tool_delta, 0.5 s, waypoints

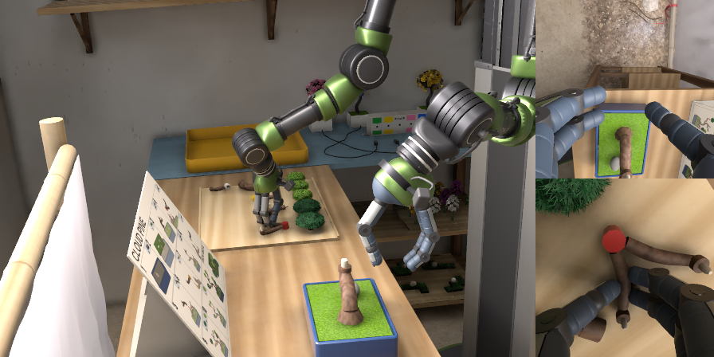R -36 708 1604, -1 100 -2, -56 -2 -83, 6, tips 0 -13 145, 12 11 146, -12 10 147. L 166 468 898, -13 98 -12, -99 -14 -4, 36, tips 0 27 145, 12 -25 146, -12 -26 146. Base. Camera 734, -2 34 94, 100 6 0

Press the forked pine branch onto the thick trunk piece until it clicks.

R500501450499500500494t500519491i500487494m500484493 L499500499500500500501t500500500i500500500m500500500 B500500500
